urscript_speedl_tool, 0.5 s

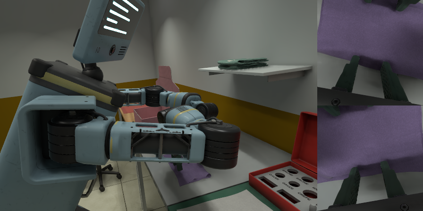R 35 436 737, 9 100 4, 29 1 -96, 35. L 130 436 767, -20 98 -6, -30 0 95, 36. Base. Camera 466, -2 24 97, 100 10 0

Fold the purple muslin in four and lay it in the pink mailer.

speedl(in_tool([-0.001, -0.061, 0.016, 0.00, -0.06, 0.00]), a=5) # right
rq_move(138) # right
speedl(in_tool([0.005, 0.061, 0.019, 0.00, -0.24, 0.00]), a=5) # left
rq_move(139) # left
set_base([0.000, 0.000, 0.000])
